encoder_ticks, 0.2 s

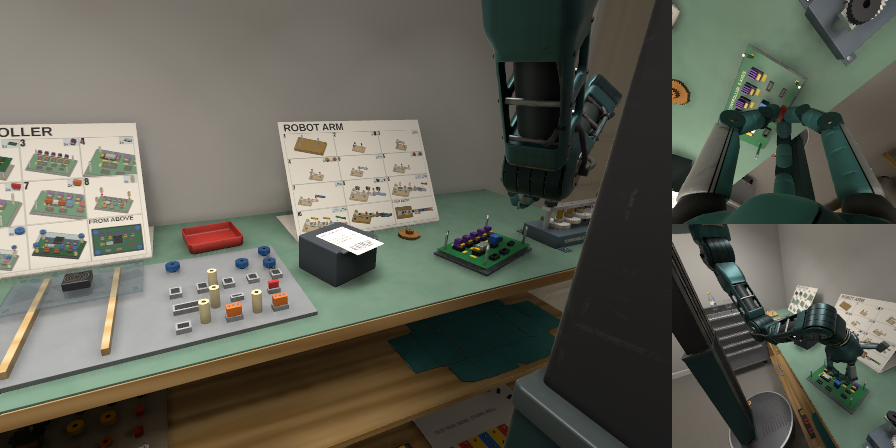R joints 69 31 84 44 -97 109, 342 -438 126, 12 -11 -99, -97 -22 -10, 1, tips 0 -13 152, 6 4 150, -5 3 149. Torso joints 755. Base. Camera -167 290 365, 83 -43 -36, -45 -89 3
2833,2405,3004,2551,949,3283,1,0,-13,152,6,4,150,-5,3,149,755,0,0,2048

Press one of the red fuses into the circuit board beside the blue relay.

2832,2401,2988,2549,963,3270,14,0,11,138,-14,-9,134,14,-11,132,755,0,0,2048
